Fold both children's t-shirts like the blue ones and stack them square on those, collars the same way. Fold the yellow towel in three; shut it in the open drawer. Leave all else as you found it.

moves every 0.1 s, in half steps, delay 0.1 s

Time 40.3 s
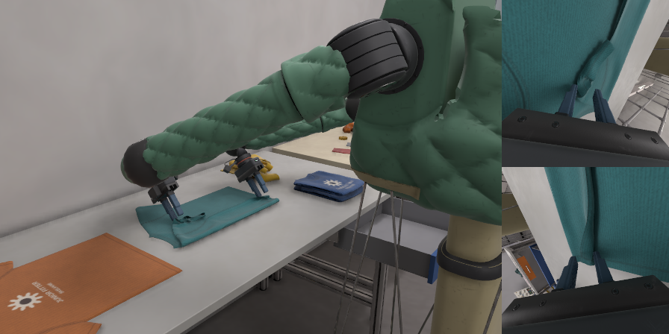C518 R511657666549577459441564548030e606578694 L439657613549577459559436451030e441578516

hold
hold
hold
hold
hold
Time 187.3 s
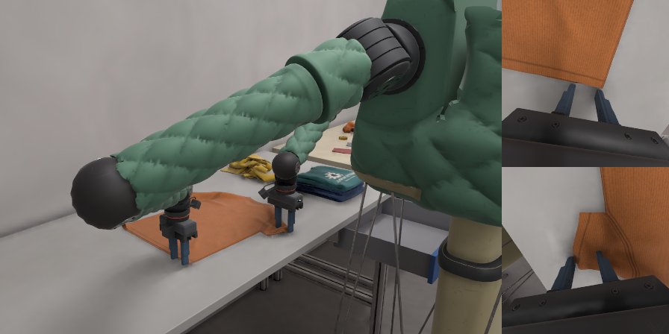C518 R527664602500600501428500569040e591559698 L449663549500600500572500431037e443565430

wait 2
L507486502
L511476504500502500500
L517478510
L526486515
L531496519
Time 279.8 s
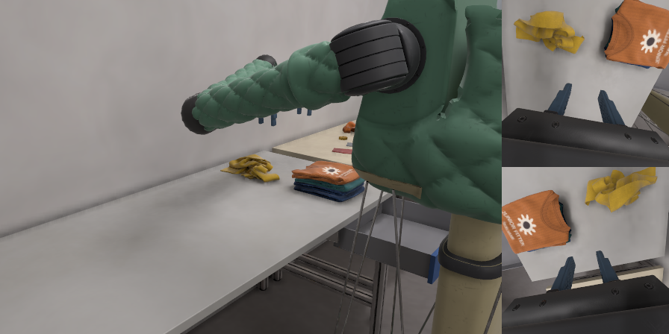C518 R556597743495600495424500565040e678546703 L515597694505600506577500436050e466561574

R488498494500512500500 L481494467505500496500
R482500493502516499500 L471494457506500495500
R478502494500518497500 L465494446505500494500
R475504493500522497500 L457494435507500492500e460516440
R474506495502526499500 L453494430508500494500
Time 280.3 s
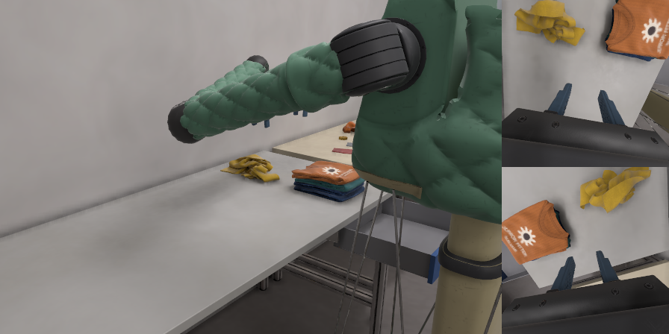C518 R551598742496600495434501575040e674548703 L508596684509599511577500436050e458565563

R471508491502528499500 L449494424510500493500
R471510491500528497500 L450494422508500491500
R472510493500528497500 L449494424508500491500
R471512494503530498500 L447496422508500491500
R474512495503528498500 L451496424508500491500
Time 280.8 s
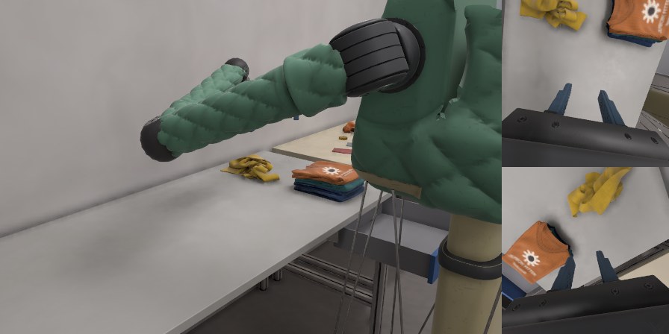C518 R543602741497600497457501590040e667552704 L493596663516597519577500436050e445571538

R472512493500528497500 L453496426508500491500
R474512495500528497500 L449496424508500491500
R474512495502528499500 L450496425508500491500
R474512495502528499500 L453498426510500493500
R474514495502528499500 L454496424510500493500e485504409
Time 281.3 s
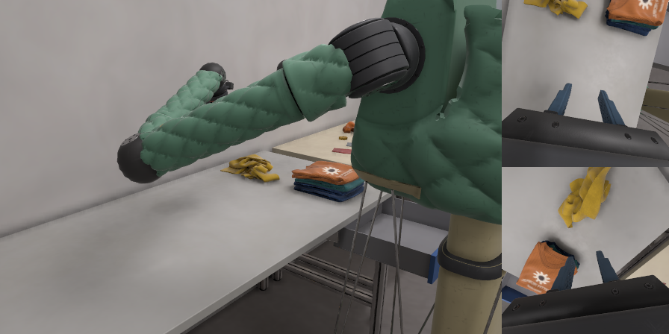C518 R536606740499600499483501598040e659557704 L480595643523593528577500436050e438575511

R474514495502528499500 L453496426510500490500
R475514496500528497500e451516501 L454496427512500489500
R475516496502528499500 L455500429517502485500
R475518496500528500500 L454500427523502481500
R475518496500528500500 L457502428525500479500
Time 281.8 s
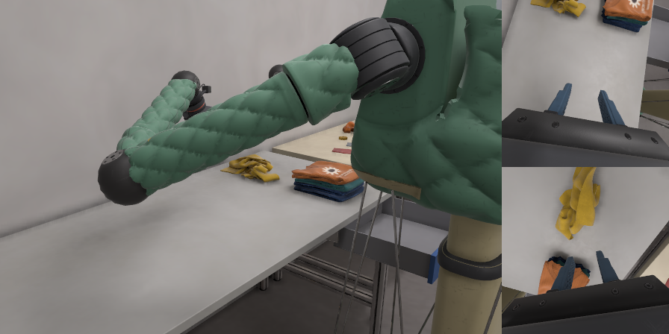C518 R528611740500600500510500600040e651561704 L467595624533586539576500435050e436577482

R476518495500528500500 L455504429525498479500
R476520495500528500500 L457506432525500479500
R476524498502528499500 L459508431525500479500
R476524498503528500500 L458512429525500479500
R475524496501528502500 L456514430525500479500
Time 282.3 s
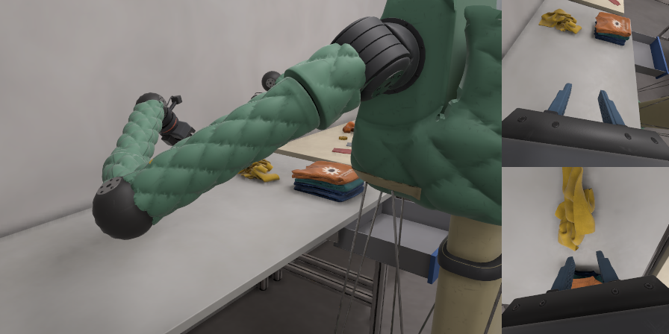C518 R521618739500600500536500593040e644566703 L455597604548566557577500436050e443581451

R479524498500526500500 L457512432525500479500
R480524497500524500500 L461512434523500481500
R483522497500524500500 L466512441520500483500e529516459
R484520499500520500500 L472512449517500485500e525516469
R488516501500516500500 L479508461513500488500e521518485
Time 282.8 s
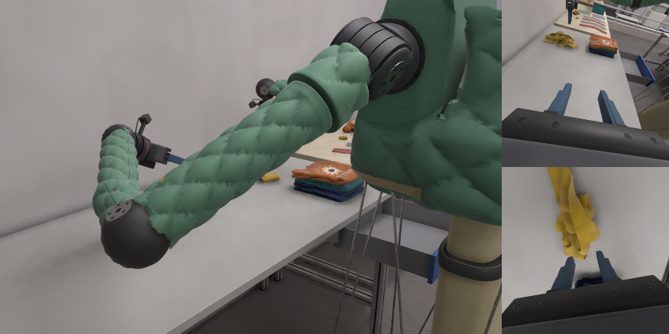C518 R515625739500600499558500582040e637571701 L443601587558543569577500436050e453584430

R493510500501512502500 L483506470511500492500e515518494
R497506500501508502500 L490502480508500494500e508514501
R499502498500506500500 L496500488505500496500
R500498500
hold
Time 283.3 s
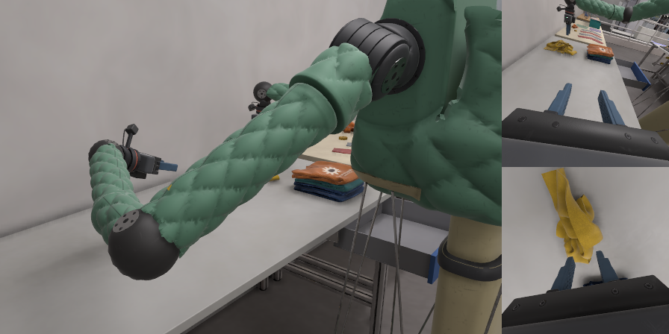C518 R513628739500600500565500576040e635573700 L440603581560534572577500436050e457586425

hold
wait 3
R503498500 L503498500
R504498502
hold
hold
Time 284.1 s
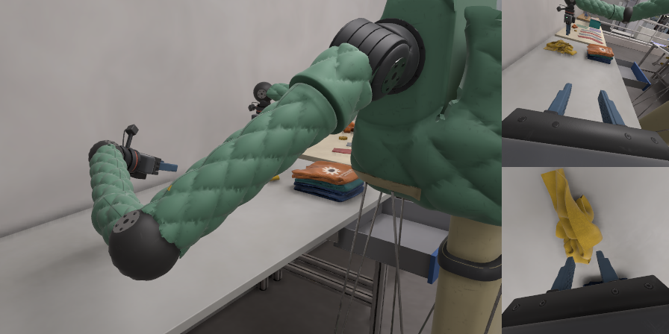C518 R513628740500600500565500576040e634573700 L440603581560534572577500436050e457586425

R503496498
R503496498500500500493
R499496496503500498500
R494498492506500495493
R490500487511500492500
R490500483516500488500
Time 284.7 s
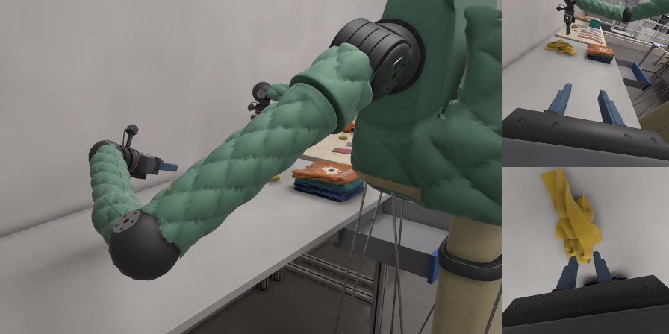C518 R513628739502600502565497576029e633573700 L440603581560534572577500436050e457586425

R490502483520500483500
R491504484521498482500e450494500
R490508487521498482500
R497510492521500482500 L504496499
R499512496523500483500
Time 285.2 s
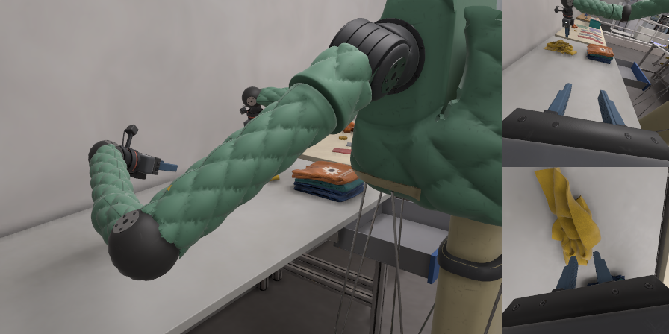C518 R509630735517597520562474574029e626572701 L439603581560534572577500436050e457586425

R500514497523500483500
R503518498521500482500
R504520502521500482500
R504520502521500482500
R505522504521500482500
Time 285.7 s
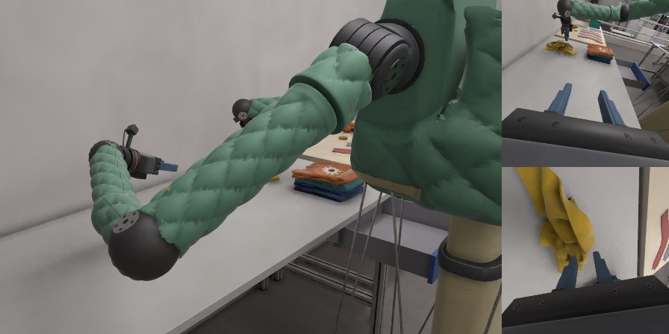C518 R509635734532586539555449566029e617573699 L440603581560534572577500436050e457586425

R509530506516500488500
R510534507510500493500
R512528509505500496500
R510520507
R506510505
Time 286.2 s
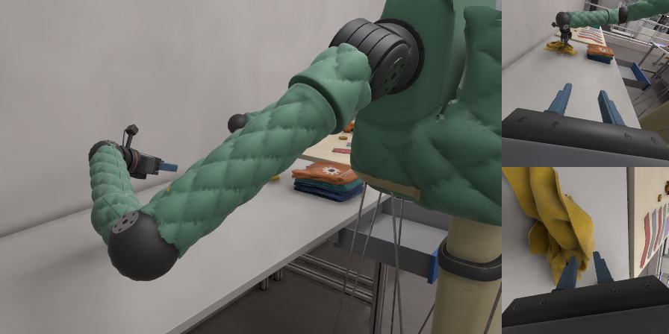C518 R511643736541577549549436559029e612576697 L440603581560534572577500436050e457586425

hold
hold
hold
R505498504
R509498506
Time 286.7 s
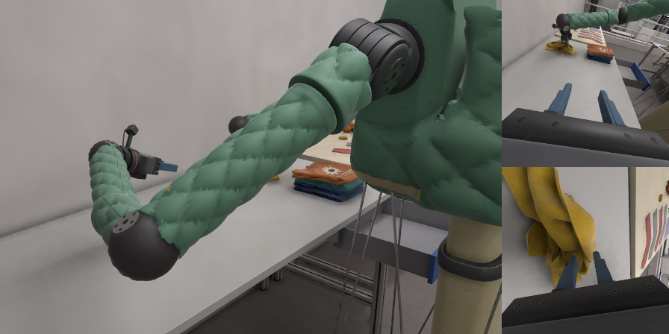C518 R511645737541577549549436559029e612576697 L440603581560534572577500436050e457586425

R513498510e490494500
R513498515
R515498517
R515500514
R514498512
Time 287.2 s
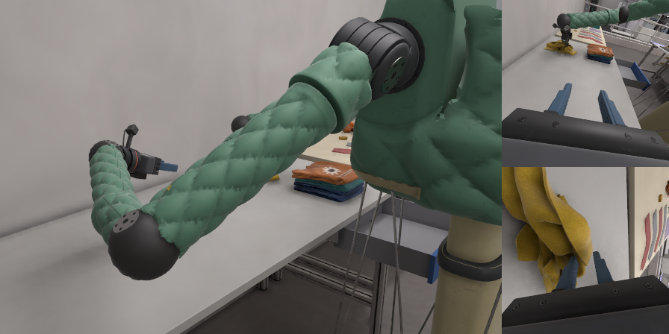C518 R514645740541577549549436559029e614575698 L440603581560534572577500436050e457586425

R514498512
R513500510
R509500508
hold
hold
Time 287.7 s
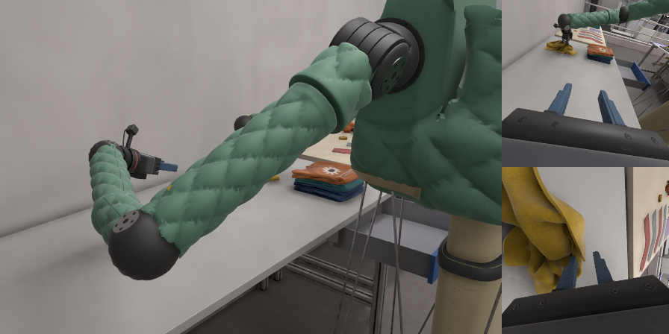C518 R516646743541577549549436559029e617575698 L440603581560534572577500436050e457586425

hold
hold
R504498499
hold
hold
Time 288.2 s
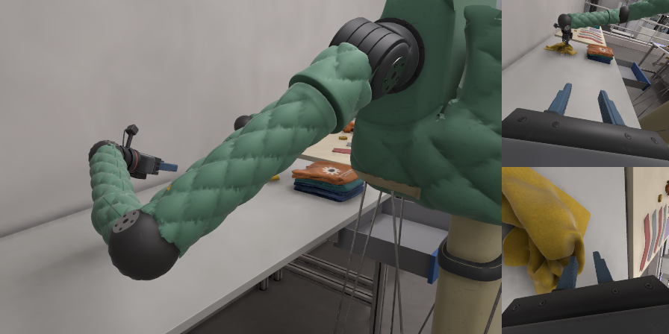C518 R516646743541577549549436559029e617575698 L440603581560534572577500436050e457586425

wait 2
R502496499
R500484497
R498472494
R497462492495500504500
R497458492489500508500
R498460494482502516500
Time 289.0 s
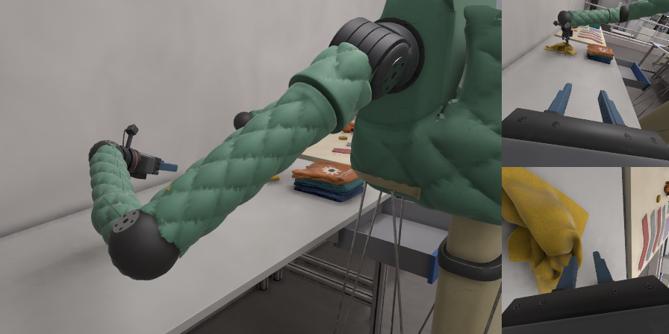C518 R515641742540578548550437560029e617573699 L440603581560534572577500436050e457586425

R499468496477502519500
R502474499475500521500e515492507
R504476502475500521500
R508476507475500521500
R510478510475500521500
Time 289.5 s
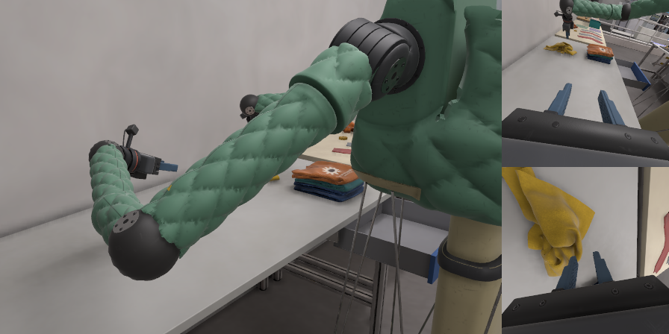C518 R515633741526591531559460570029e625570701 L440603581560534572577500436050e457586425

R513484515475500521500
R517488520475500521500
R523488525475500521500
R523492525479500518500
R521496522485500513500
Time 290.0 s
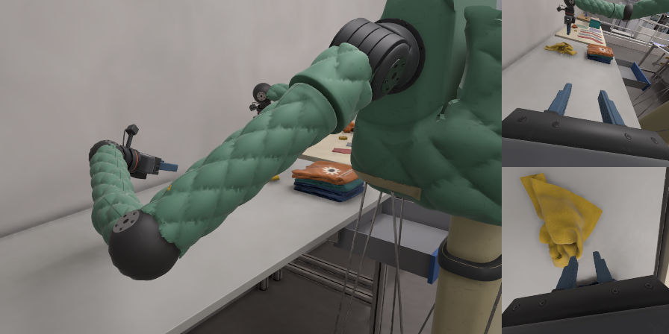C518 R518629746507599508564489576029e635570702 L440603581560534572577500436050e457586425

R513496515492500509500
R508496507496500505500
R503498500498500501500
hold
hold
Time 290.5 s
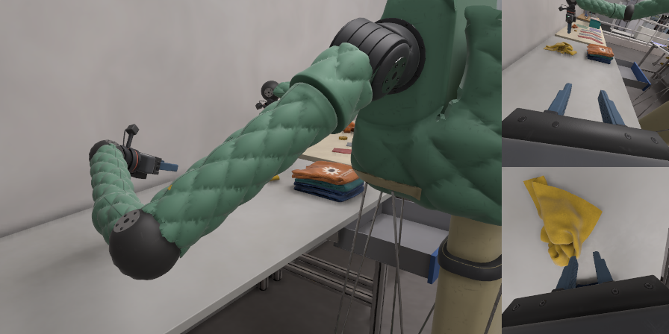C518 R521628750500600500564500576029e639570702 L440603581560534572577500436050e457586425

R503498500500498500511
R502498503500494500500
R500498510500486500500
R498500514500480500500
R497504517500474500500
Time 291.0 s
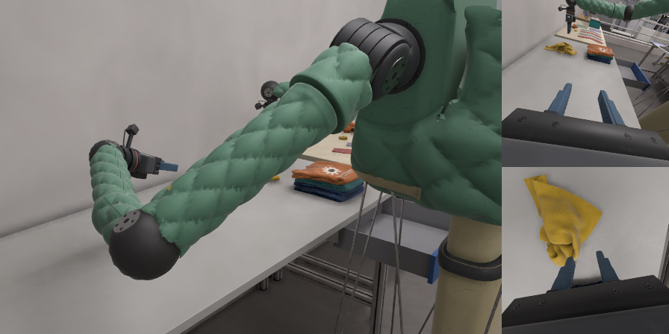C518 R521629751500600500560500580040e639570702 L440603581560534572577500436050e457586425

R497506520501470502500
R497510520501470502500
R497514520500468500500
R497518520500468500500
R499522518500470500500
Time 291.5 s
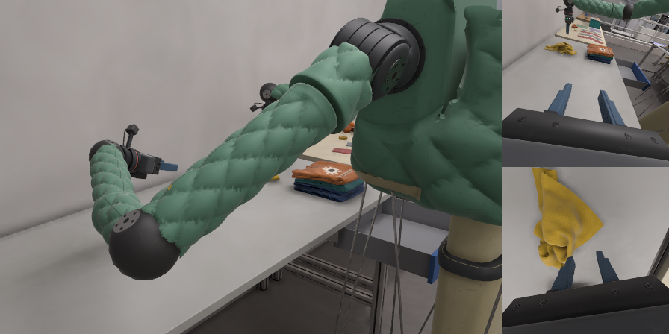C518 R520632757500600500536500593040e635569702 L440603581560534572577500436050e457586425

R499526518502470499500e464500499
R496526518503468500500
R495528516501468502500
R496532515500470500500
R497536517500468500500
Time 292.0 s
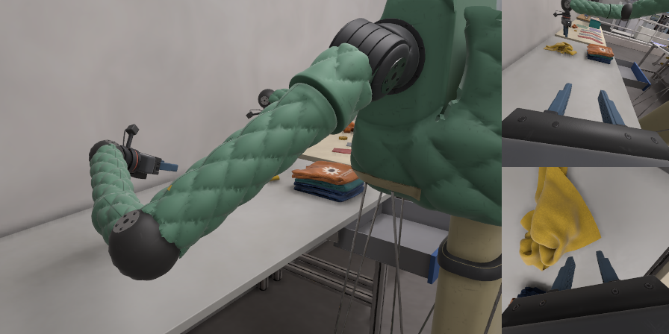C518 R518640762500600500506500600040e630569702 L440603581560534572577500436050e457586425

R497536517501470502500
R496544515501474502500
R497546512500482500500
R498550511
R496552508
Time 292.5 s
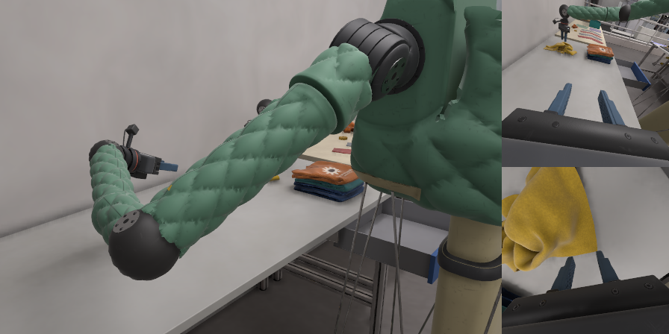C518 R517652767500600500481500598040e623573700 L440603581560534572577500436050e457586425

R499540506
R500522503
R504508502
hold
R502496499
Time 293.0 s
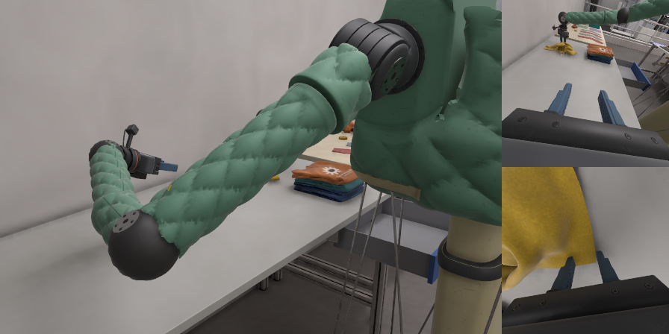C518 R516662769500600500480500598040e618576698 L440603581560534572577500436050e457586425

hold
hold
hold
R502498496500498500500
R504500495
R504502492
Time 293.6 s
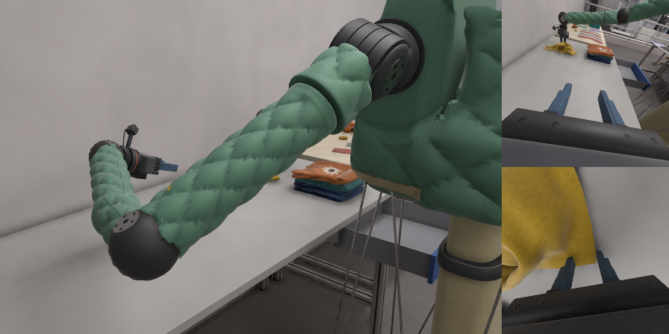C518 R516662768500600500479500598040e618576698 L440603581560534572577500436050e457586425

R504502492
hold
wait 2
R502498499
R502502499
R502504499
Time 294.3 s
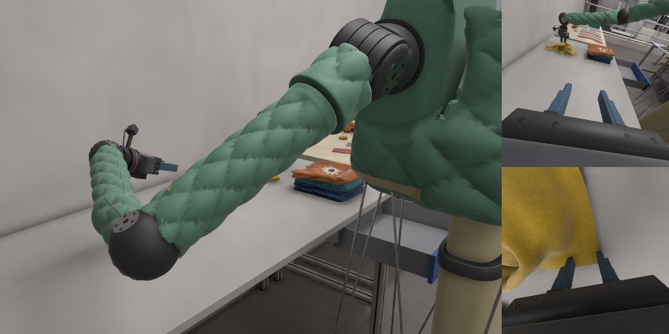C518 R516663767500600500479500598040e619577698 L440603581560534572577500436050e457586425

R502504499501500502497
R502504499501498502509
hold
hold
hold
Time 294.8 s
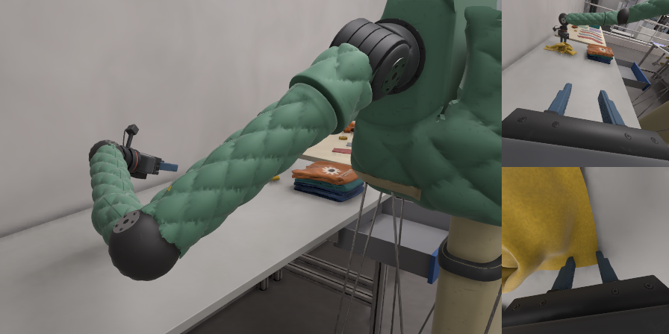C518 R516664767500600500478500598039e619577697 L440603581560534572577500436050e457586425

R503504498
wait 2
R503504498502500499493
R504504495
R504504489500500500500
R504504489500500500493
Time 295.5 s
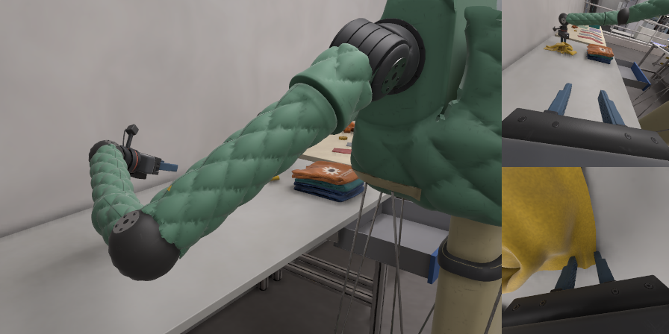C518 R516664767500600501478499598032e619577697 L440603581560534572577500436050e457586425

R506504491
R506504491500500500493
R504504489
R504504489500500500493
R504504492
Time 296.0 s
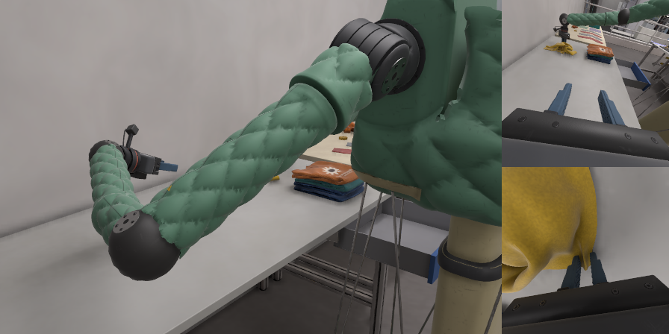C518 R517664765500600501479499598012e621578697 L440603581560534572577500436050e457586425

R504504495498500501496
hold
R502504496500500500497
hold
hold
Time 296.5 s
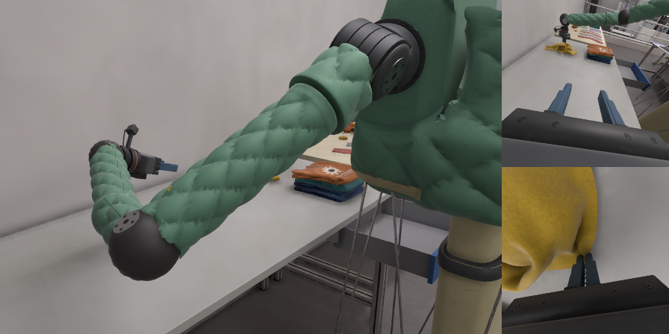C518 R517664764500600501479499598004e622578697 L440603581560534572577500436050e457586425

R500502497
R500498497
R502490496500500500504
R499482496
R498472494500498500500
R498466494
R498458494
